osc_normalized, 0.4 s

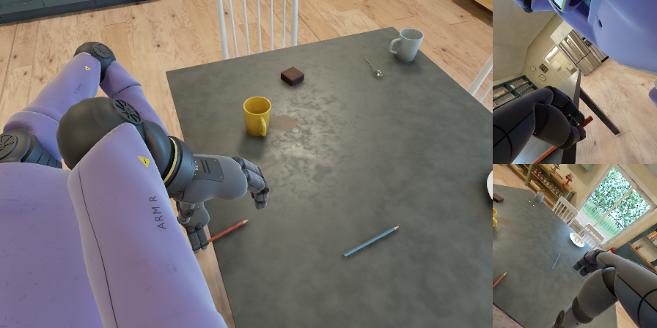R 413 19 1132, 0 0 -100, 100 0 0, 83, tips 17 -11 104, 26 92 107, 7 92 107. L 367 170 771, 6 -37 -93, -19 91 -38, 4, tips 17 -29 106, 26 -49 107, 7 -49 107. Camera 377 -243 1526, 17 62 -76, 95 -30 -2

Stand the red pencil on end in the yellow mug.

[0.000, 0.000, 0.000, 0.000, 0.000, 0.000, -1.00, 0.000, 0.000, 0.000, 0.000, 0.000, 0.000, 0.000, 0.000, 0.000, 0.051, -0.063, 0.118, 0.011, 0.133, 0.210, 0.99, 0.000, 0.000, 0.000, 0.000, 0.000, 0.000, 0.000, 0.000, 0.000]
